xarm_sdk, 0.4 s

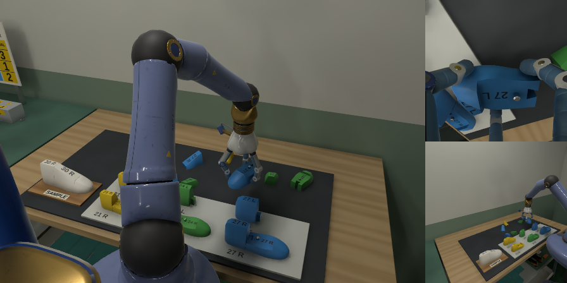R 525 -32 116, 0 -1 -100, 55 -83 0, 69, tips 0 -40 146, 36 21 146, -40 23 147. Base. Camera -283 -235 731, 80 29 -52, 34 -94 0
arm.set_servo_cartesian([525.0, -31.9, 115.6, 179.7, 0.2, 33.4])
arm.set_gripper_position(414)
arm.move_thumb(0.0, -39.9, 146.2)
arm.move_index(35.9, 21.4, 146.4)
arm.move_middle(-40.0, 22.8, 146.6)
base.move(0.0, 0.0, 0.0)

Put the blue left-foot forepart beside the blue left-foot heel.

arm.set_servo_cartesian([492.7, -83.0, 116.7, 179.8, 0.9, 76.5])
arm.set_gripper_position(324)
arm.move_thumb(0.0, -35.6, 145.6)
arm.move_index(31.2, 21.5, 145.2)
arm.move_middle(-31.0, 16.9, 145.6)
base.move(0.0, -0.1, 0.0)
